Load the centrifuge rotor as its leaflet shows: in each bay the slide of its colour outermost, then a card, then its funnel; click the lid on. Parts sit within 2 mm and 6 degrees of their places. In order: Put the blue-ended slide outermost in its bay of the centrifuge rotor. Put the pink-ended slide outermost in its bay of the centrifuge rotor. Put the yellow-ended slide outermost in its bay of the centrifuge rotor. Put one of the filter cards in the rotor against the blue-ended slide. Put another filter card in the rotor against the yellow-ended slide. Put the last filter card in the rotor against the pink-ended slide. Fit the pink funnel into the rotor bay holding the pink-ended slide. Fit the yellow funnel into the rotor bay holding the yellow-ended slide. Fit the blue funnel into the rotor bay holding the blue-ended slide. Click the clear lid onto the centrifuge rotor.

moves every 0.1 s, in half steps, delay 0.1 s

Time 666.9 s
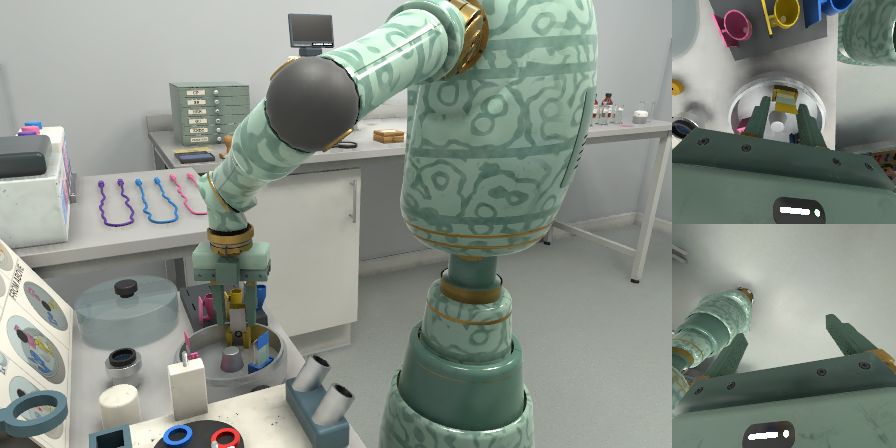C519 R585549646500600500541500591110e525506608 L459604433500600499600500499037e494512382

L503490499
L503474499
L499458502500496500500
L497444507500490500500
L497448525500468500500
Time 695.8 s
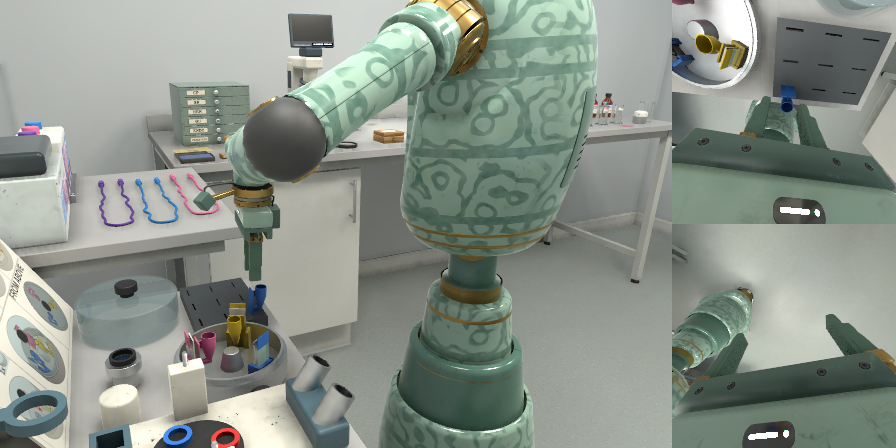C519 R585549646500600500540500591110e525506608 L462596460495600496459502591037e485526395

L503518499502498501500
hold
L500498500500500500500
hold
hold
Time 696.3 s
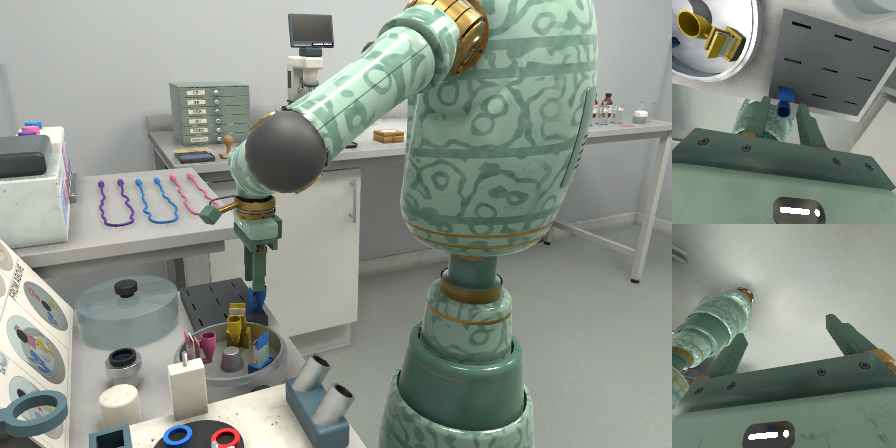C519 R585549646500600500541500591110e525506608 L462600460494600496457501590037e486527395

hold
hold
L500508500
L499516502499500502500
L501524503
L500528500
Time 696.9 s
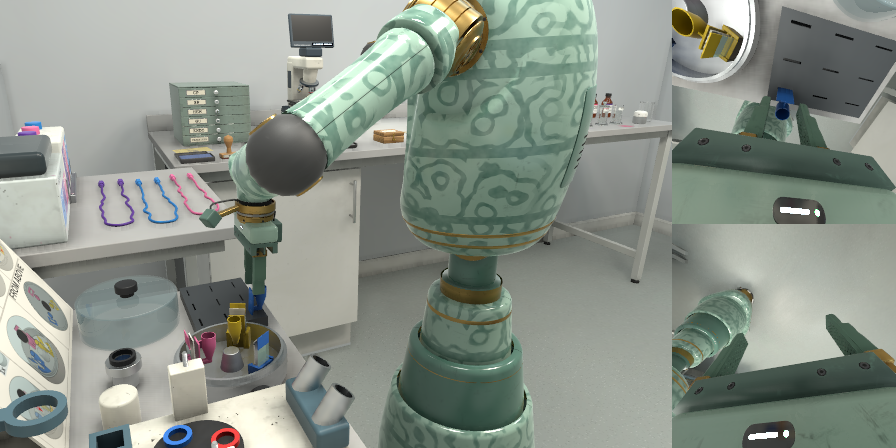C519 R585549646500600500541500591110e525506608 L462603460494600496457501590037e486529397

L500524500
L500518500502500501484
L501510498
hold
hold
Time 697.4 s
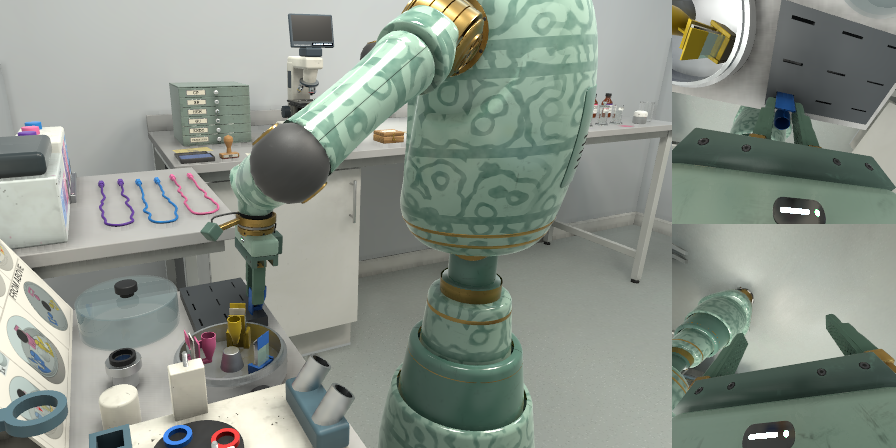C519 R585549646500600500541500591110e525506608 L462607460493600497457500590024e487530397

L500498500
L498488499503500493500
L494472498508500486500
L494458498508500486500
L495446496504500489500
L484428491
